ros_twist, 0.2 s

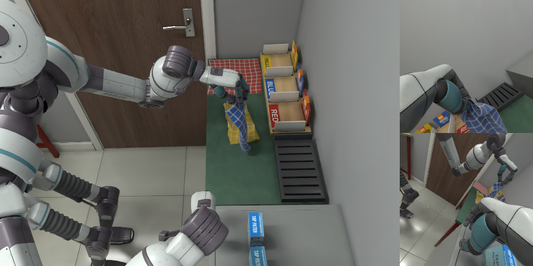R 613 -240 191, 1 0 -100, 0 100 0, 36, tips 21 30 153, 30 86 154, 6 86 155. L 731 151 285, 43 -3 -90, -90 8 -43, 0, tips 17 -45 154, 26 -61 154, 6 -60 154. Base. Camera 689 -649 1125, -8 62 -78, 100 3 -8

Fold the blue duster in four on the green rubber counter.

right_twist: {linear: {x: 0.000, y: 0.000, z: 0.000}, angular: {x: 0.00, y: 0.00, z: 0.00}}
right_gripper: {position: 0.036}
right_thumb: {thumb_x: 0.000, thumb_y: 0.000, thumb_z: 0.000}
right_index: {index_x: 0.000, index_y: 0.000, index_z: 0.000}
right_middle: {middle_x: 0.000, middle_y: 0.000, middle_z: 0.000}
left_twist: {linear: {x: 0.018, y: 0.117, z: 0.006}, angular: {x: 0.00, y: 0.00, z: 0.00}}
left_gripper: {position: 0.000}
left_thumb: {thumb_x: 0.000, thumb_y: 0.000, thumb_z: 0.000}
left_index: {index_x: 0.000, index_y: 0.000, index_z: 0.000}
left_middle: {middle_x: 0.000, middle_y: 0.000, middle_z: 0.000}
cmd_vel: {linear: {x: 0.000, y: 0.000}, angular: {z: 0.00}}
